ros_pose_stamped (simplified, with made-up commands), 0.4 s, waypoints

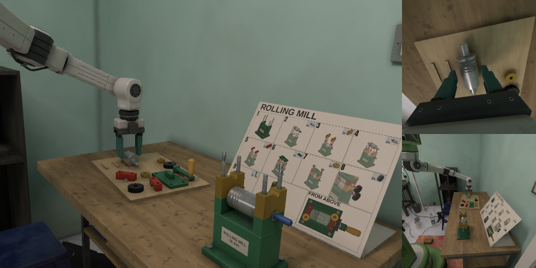R 794 -387 49, 0 0 -100, 21 -98 0, 57. Base. Camera -355 -210 393, 91 -35 -23, -35 -94 4
pose: {position: {x: 0.7941, y: -0.3866, z: 0.0494}, orientation: {x: -0.994, y: -0.108, z: 0.001, w: 0.001}}
gripper: {position: 0.0569}
base: {forward: 0.0000, left: 0.0000, turn_left: 0.000}

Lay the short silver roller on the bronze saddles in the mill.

pose: {position: {x: 0.7947, y: -0.3868, z: 0.0345}, orientation: {x: -0.994, y: -0.108, z: 0.001, w: 0.001}}
gripper: {position: 0.0169}
base: {forward: -0.0001, left: 0.0000, turn_left: 0.000}
